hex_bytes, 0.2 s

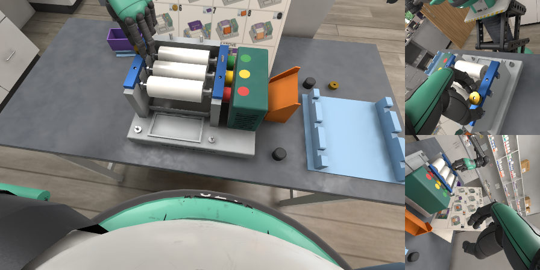R 334 175 320, -13 86 49, -93 -27 24, 33, tips 15 23 125, 23 71 125, 6 71 125, -10 40 66, -22 39 60. L -158 299 372, 0 100 -1, -70 0 72, 37, tips 15 -21 124, 23 -73 125, 7 -73 125, -10 -40 66, -21 -40 59. Base. Head 9 60. Camera 1298, -1 91 41, 100 2 0

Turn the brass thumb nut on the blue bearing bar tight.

800800800800800800A798008008008008008008008008008008008008008008008007F88038027FF4DE9B7800800800800800800800800800800800800800800800800800800800800
